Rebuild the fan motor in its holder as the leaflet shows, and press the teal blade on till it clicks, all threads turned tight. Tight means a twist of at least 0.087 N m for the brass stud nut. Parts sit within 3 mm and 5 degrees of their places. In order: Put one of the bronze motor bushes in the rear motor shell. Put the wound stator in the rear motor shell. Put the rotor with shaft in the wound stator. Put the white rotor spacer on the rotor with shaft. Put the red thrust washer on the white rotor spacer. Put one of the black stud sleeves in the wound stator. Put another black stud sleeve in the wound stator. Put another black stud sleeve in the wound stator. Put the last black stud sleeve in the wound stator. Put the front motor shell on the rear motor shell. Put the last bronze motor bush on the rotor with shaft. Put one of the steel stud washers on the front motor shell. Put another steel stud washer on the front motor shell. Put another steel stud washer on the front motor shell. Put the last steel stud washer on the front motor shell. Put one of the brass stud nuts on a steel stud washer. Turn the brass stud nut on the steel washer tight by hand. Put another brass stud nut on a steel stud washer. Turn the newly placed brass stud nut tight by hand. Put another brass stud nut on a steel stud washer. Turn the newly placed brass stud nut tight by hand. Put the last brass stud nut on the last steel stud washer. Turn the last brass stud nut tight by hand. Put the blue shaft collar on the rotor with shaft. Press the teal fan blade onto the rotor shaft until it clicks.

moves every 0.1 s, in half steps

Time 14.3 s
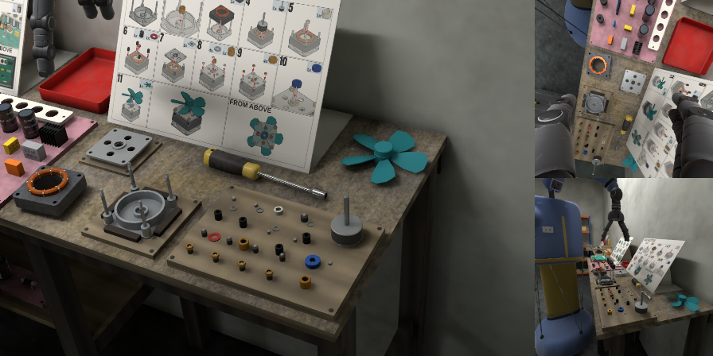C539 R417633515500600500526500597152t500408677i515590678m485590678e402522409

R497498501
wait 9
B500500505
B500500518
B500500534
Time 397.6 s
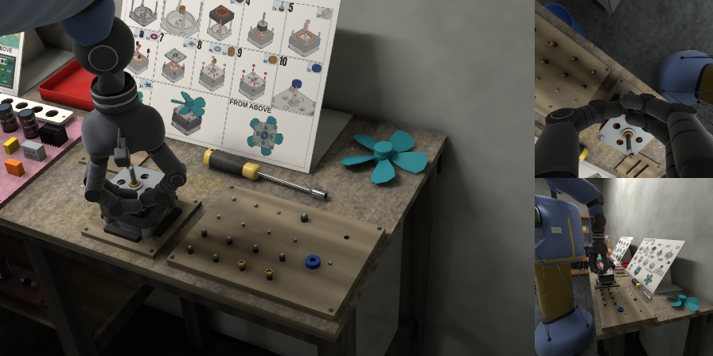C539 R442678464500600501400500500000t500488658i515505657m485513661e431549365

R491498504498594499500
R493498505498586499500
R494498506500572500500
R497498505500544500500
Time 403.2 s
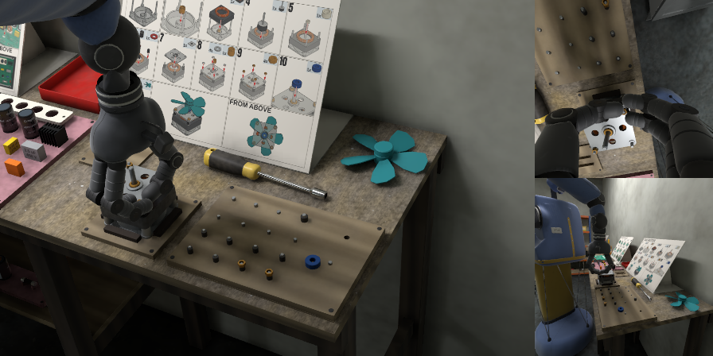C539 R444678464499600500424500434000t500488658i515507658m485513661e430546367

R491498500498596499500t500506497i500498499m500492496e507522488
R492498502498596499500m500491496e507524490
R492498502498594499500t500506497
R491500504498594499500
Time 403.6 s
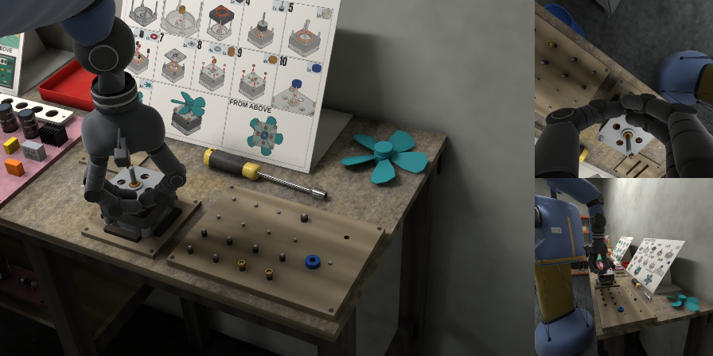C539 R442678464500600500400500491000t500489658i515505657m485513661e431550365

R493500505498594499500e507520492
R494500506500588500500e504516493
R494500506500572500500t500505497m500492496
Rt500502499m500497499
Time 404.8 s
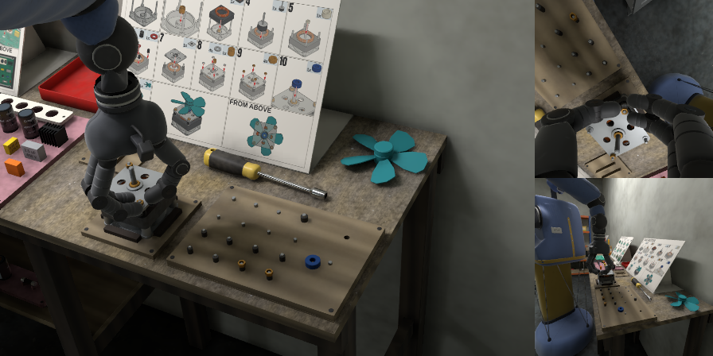C539 R443678465500600500414500448009t500483659i515514659m485516660e431548367

R502496505502406501500e494484506
R502496505500404500500
R501496507501406498500t500505500i500496500m500495500
R500498509500414500500i500495500e496486511
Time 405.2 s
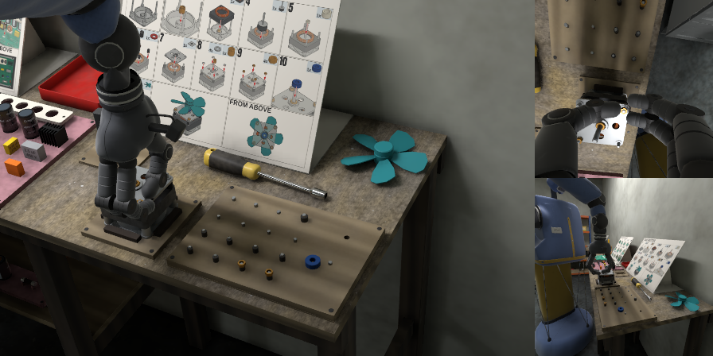C539 R444678466500600500468500405005t500486659i515513660m485514660e430544369

R499498506500428500500t500505500m500495500e496484511
Rt500501500i500495500m500495500
R498498499500504500500t500501499i500500499m500498499
R497498496500548500500t500503497i500499499m500495497
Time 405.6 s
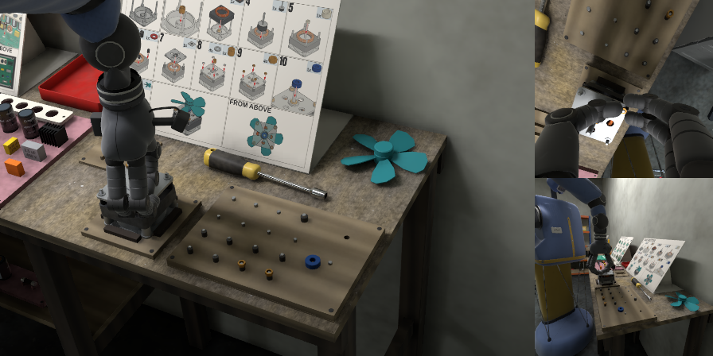C539 R444678466500600500483500401001t500487659i515509659m485512661e429542371

R497498496500580500500t500507495i500497497m500494495e505522482
R495498497500592500500
R495498497498596499500t500508496i500496499m500493496e506522485
R492498498498596499500t500507496m500492496
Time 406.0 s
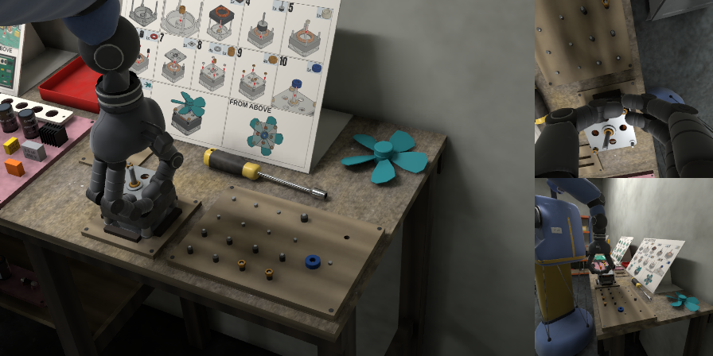C539 R444678465500600500424500435000t500488658i515505657m485513661e430546368

R492498498498596499500
R491498500500594500500e505520487
R491498500500594500500t500507496m500490495e504518489
R492498502498594499500e507520492
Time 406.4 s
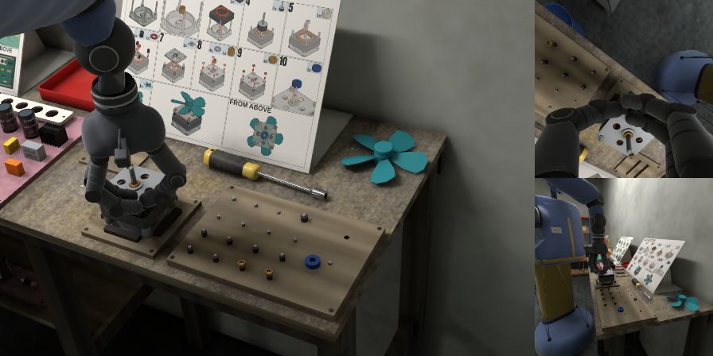C539 R442678464500600500400500500000t500488659i515505658m485513661e431550365

R491498504498594499500
R493498505498586499500
R494498506500574500500e505516496
R497498505500544500500
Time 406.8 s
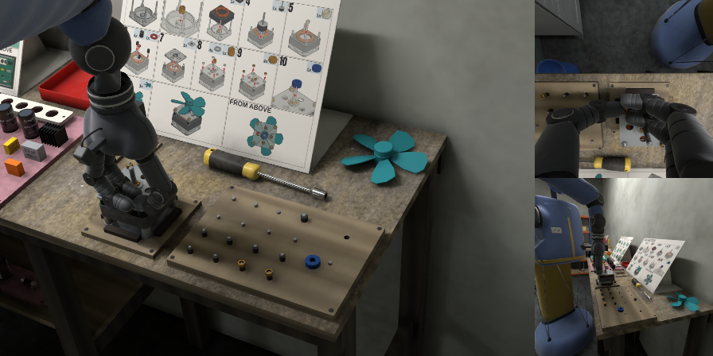C539 R441678464500600500417500556000t500488659i515505658m485513661e433553364

R498498504
hold
hold
R501498503500492500500t500503498m500495498
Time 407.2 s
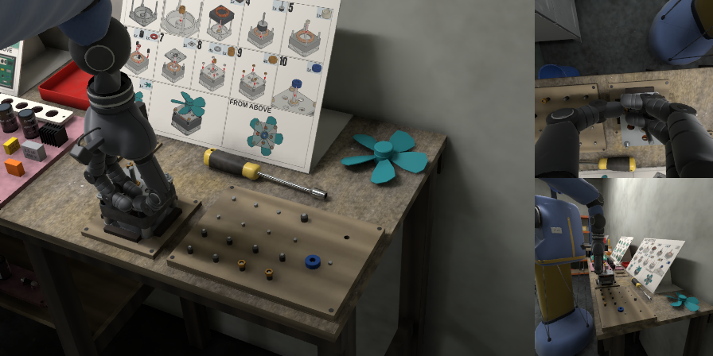C539 R441678464500600500418500558000t500488659i515505658m485513661e433554364

R502498501500480500500t500500501m500499500
R504498502500450500500t500498500i500502500m500502500
R504498500500420500500t500497500i500503500m500503500e496488503
R504498500500406500500t500495500i500505500m500505500
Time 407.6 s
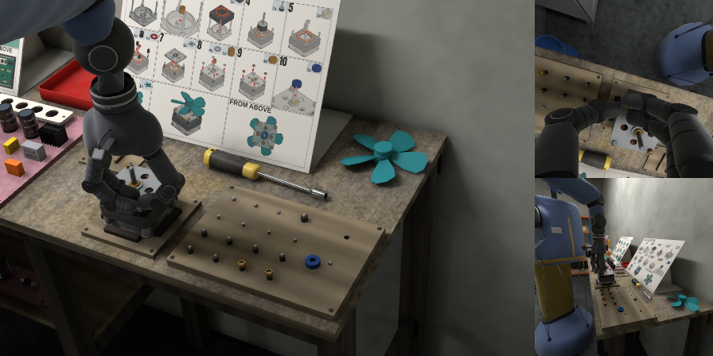C539 R442678464500600500402500517002t500486659i515506658m485515661e432552365

R504496502500404500500i500507501m500502499e494484506
R504498502500406500500t500498500i500507502m500500499
R504498505500406500500m500498499e496484507
R504498505502404501500
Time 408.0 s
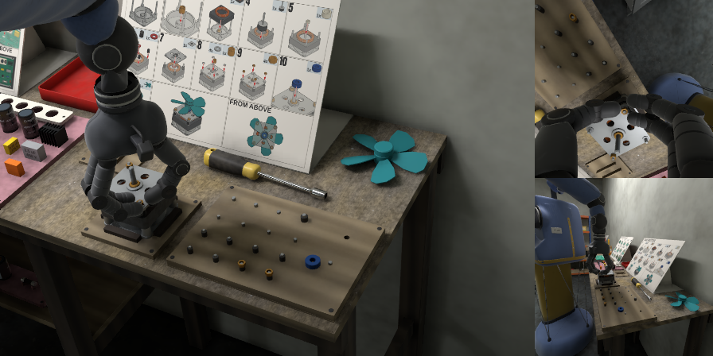C539 R443678464500600500410500457008t500484659i515513659m485516661e431548367

R502496505502404501500i500502501e495482509
R502498505500404500500
R501496507500406500500t500505500i500496501m500495500
R501498507502414501500e494486511
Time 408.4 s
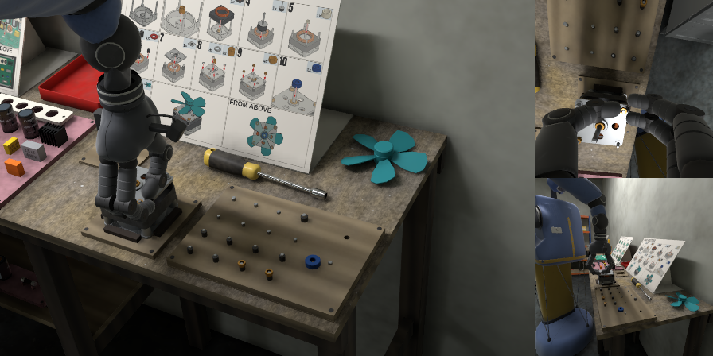C539 R444678466499600500468500405005t500486659i515513660m485513660e430544370

R502498505502430501500t500505500i500495500m500495500
R498496504t500500499i500495500m500498500
R497496501501504498500t500502498i500499499m500497498
R496498498499546497500t500505496i500498497m500495496
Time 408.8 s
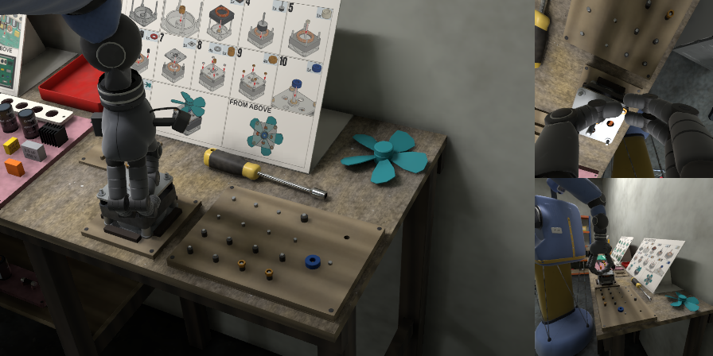C539 R444678466500600500488500401001t500487659i515508660m485512661e429542370

R497498496498580499500t500507496i500497497m500493496e507520488
R496498495500594500500
R495498497500596500500t500507496i500497499m500492496e505522482
R493498496498594499500t500507496
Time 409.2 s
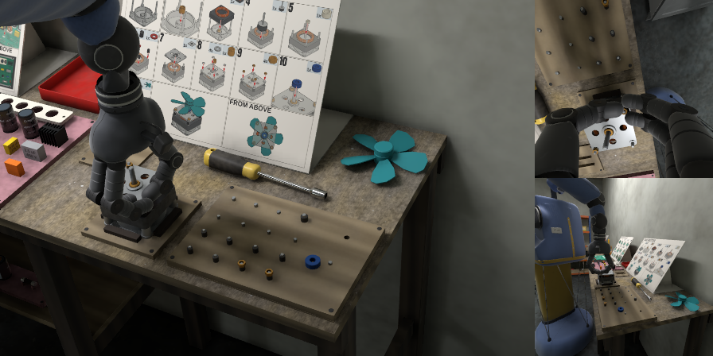C539 R444678465500600500424500435000t500488659i515505657m485513661e430546367

R494498499498594499500m500491495
R493498501500596500500i500499500e506524485
R493498501500596500500
R492498502498594499500
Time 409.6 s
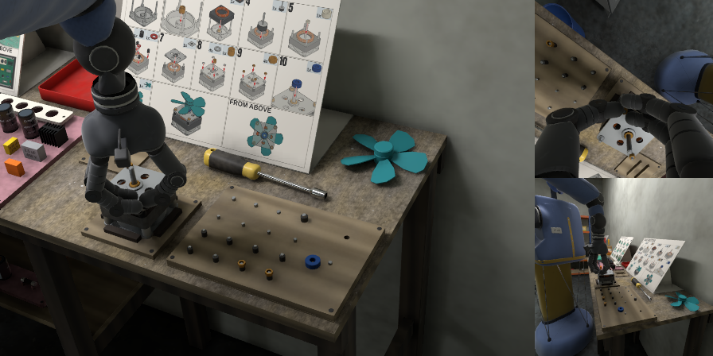C539 R442678464500600500400500501000t500488659i515504657m485513661e431550365

R492498502498594499500e506518494
R493498505498586499500
R494498506500572500500t500505497m500492496
R497498505500536500500t500502499m500497499
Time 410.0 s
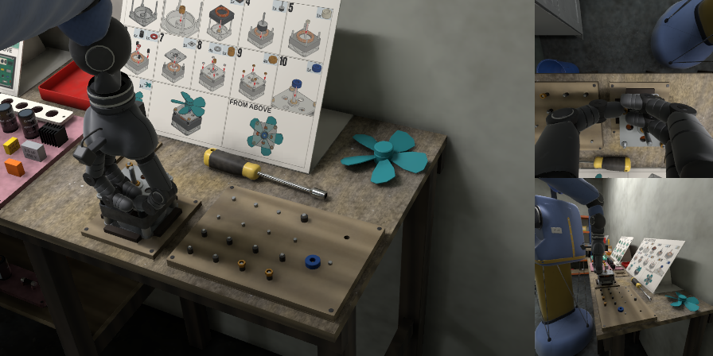C539 R441678464500600500417500555000t500489659i515504657m485513661e433554364

R501498503500496500500t500499500i500501500m500501500
R504498502500452500500t500497500i500503500m500502500e496490503
R504498502500420500500t500496500i500504500m500504500
R504496502500406500500t500496500i500505500m500504500
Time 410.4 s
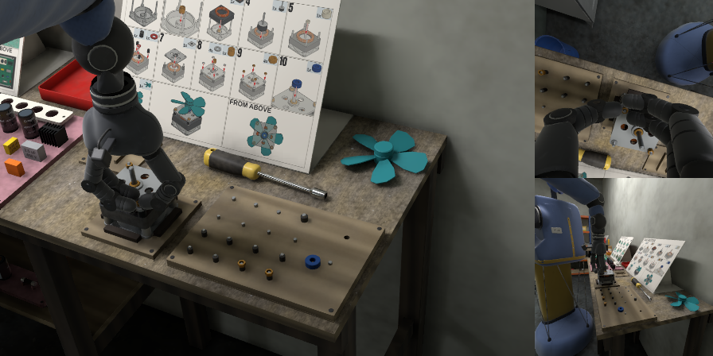C539 R442678464500600500402500518003t500485659i515507657m485516661e432552365

R504498502500404500500i500507502m500501500e495484504
R504498502500406500500i500506502m500499499
R503498504500406500500i500505502e495482504
R504496505502404501500
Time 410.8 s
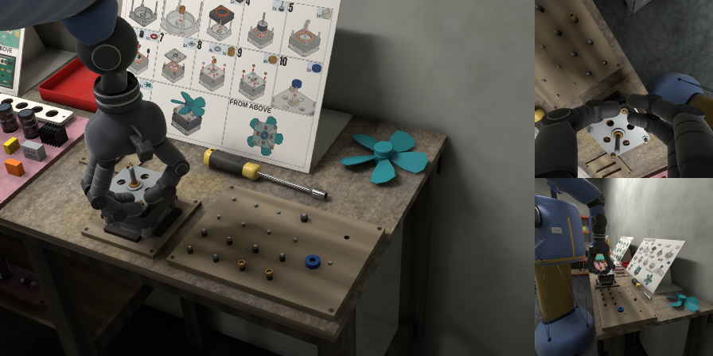C539 R443678465500600500414500449008t500484659i515514659m485516661e431548367

R504496505502404501500e495484509
R502498505500404500500i500501501
R501496507500408500500t500505500i500497501m500495500
R501498507500414500500i500496501m500494500e496486511
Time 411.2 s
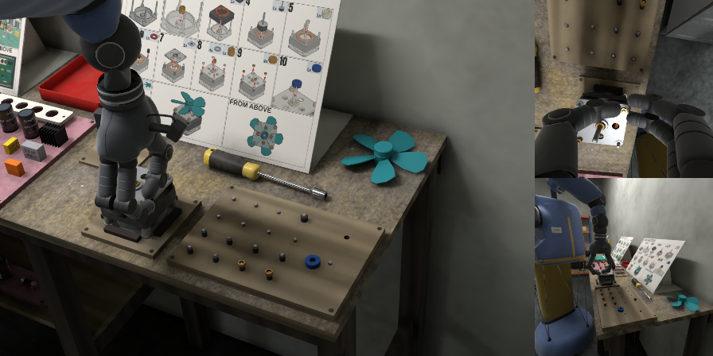C539 R444678466500600500468500405005t500486659i515514660m485514661e430544370

R499498506500428500500t500505500i500495500
Rt500499500i500495500m500499500
R497498501500504500500t500501498i500499499m500498498
R496498498501548498500t500503497i500498498m500495497e503512486
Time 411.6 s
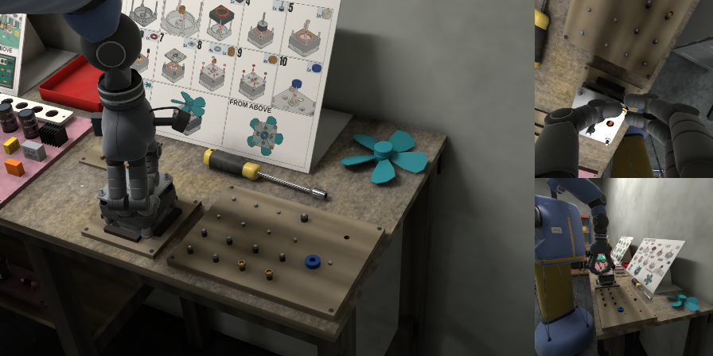C539 R444678466500600499488499401001t500487659i515509660m485512661e430542371

R497498496501580498500t500507496i500497497m500494496
R496496495500594500500t500507496m500493496
R495498497500596500500t500507496i500497498e504522484
R495498497498594499500t500507496i500498499m500492496
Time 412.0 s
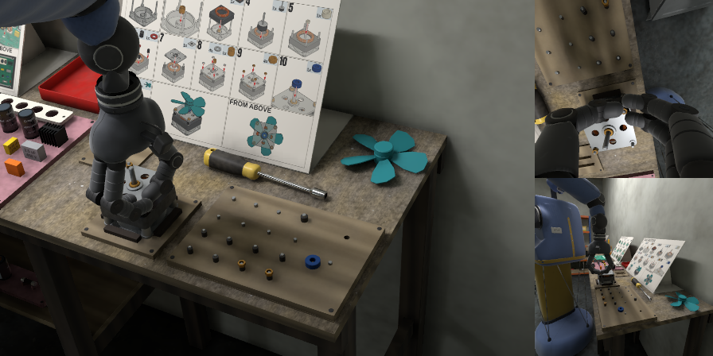C539 R444678465500600500424500435000t500488659i515506657m485513661e430546367

R494496499498594499500
R491498500500596500500i500499500m500491496e505522487
R491498500500596500500m500490495
R492498502498594499500
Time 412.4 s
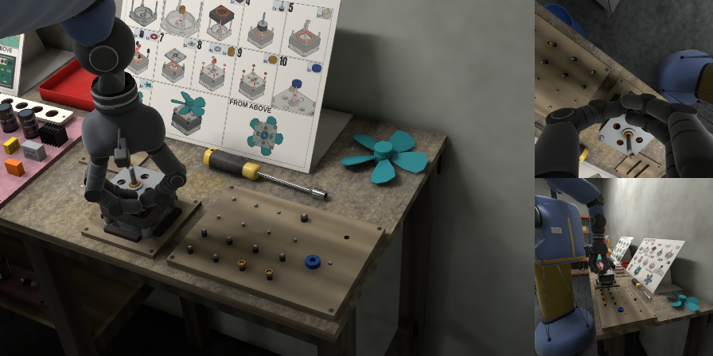C539 R442678464500600500400500500000t500488659i515505657m485513661e431550365

R492498502498594499500e507520492
R493498505500586500500
R494498506500572500500t500505497m500492496
Rt500502499m500497499
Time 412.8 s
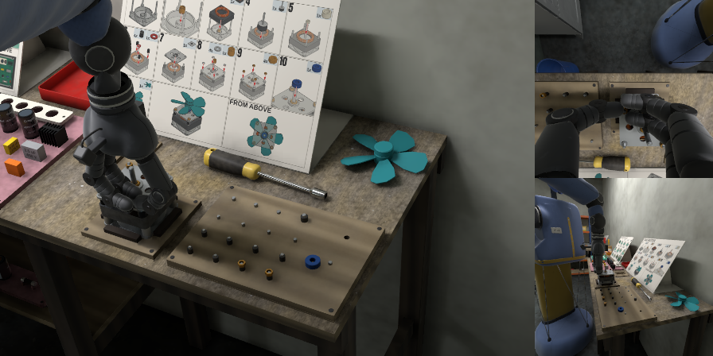C539 R441678464500600500417500555000t500488659i515505657m485513661e433554364

R501498503500496500500t500499500i500501500m500501500
R502498501500452500500t500498500i500503500m500502500e496490503
R504498502500420500500t500496500i500504500m500504500
R504496502500406500500t500496500i500506501e494484506
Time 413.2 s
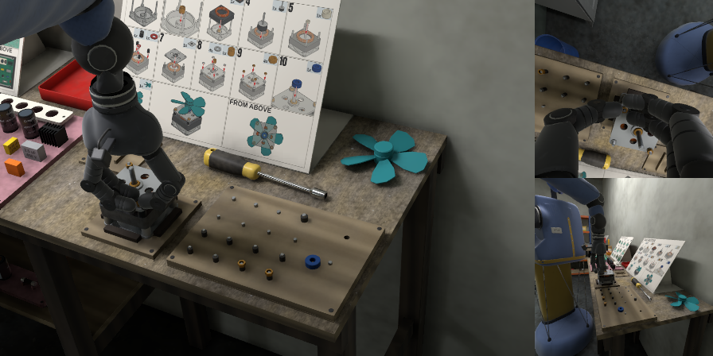C539 R442678465500600500402500517003t500486659i515508657m485516661e432552365

R504498500500404500500i500506502m500501499
R504498502500406500500i500505502e496484507
R503498504500406500500i500504502m500499499
R504496505500404500500e495482509
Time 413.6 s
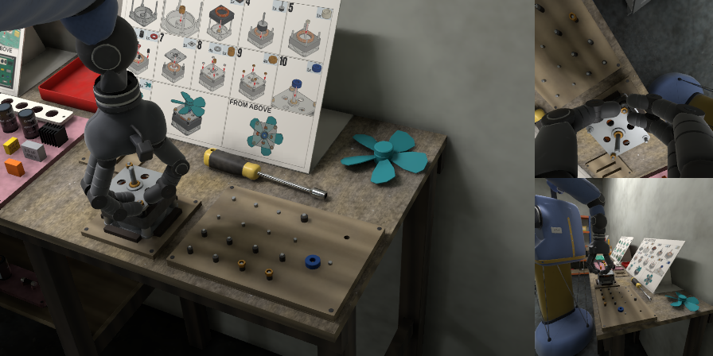C539 R443678465500600500414500449008t500484658i515514659m485516661e431548367

R503498504502404501500
R502498505502406501500e495484509
R501496507500406500500t500504500i500496500m500495499
R500496509500414500500t500505500
